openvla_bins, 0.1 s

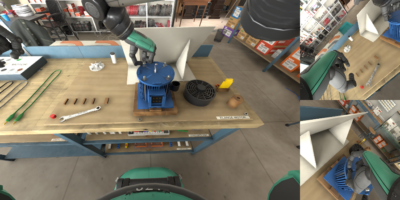R -23 -141 409, -1 63 78, 96 -22 19, 3, tips 16 33 107, 26 57 107, 7 45 62, -10 43 56, -22 42 51. L -338 -88 243, 0 63 78, -15 77 -62, 11, tips 18 -28 107, 17 -66 107, 6 -43 74, -10 -40 66, -21 -39 60. Base. Head -2 43. Camera 411, 1 -63 -78

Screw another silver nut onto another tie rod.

128 128 128 128 103 98 26 129 126 128 127 132 128 128 128 130 128 127 130 128 127 129 128 128 128 128 128 128 30 128 128 128 128 128 128 128 128 128 128 128 128 128 128 128 128 128 128 128 128
